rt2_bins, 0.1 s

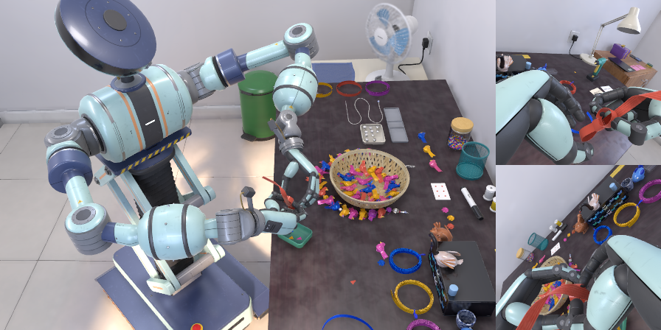R 596 96 265, -56 79 -27, 80 43 -41, 9, tips 18 29 106, 18 62 108, 6 44 64, -10 42 58. L 589 117 245, 28 -78 -56, -94 -34 1, 29, tips 15 -25 124, 21 -69 125, 4 -68 126, -12 -69 122. Camera 1206 -488 1133, -60 46 -66, 66 75 -8

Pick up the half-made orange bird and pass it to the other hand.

0 128 128 128 128 128 128 255 128 128 128 128 128 128 128 128 128 128 128 128 128 125 126 128 128 128 199 128 127 128 128 129 128 128 129 128 128 129 128
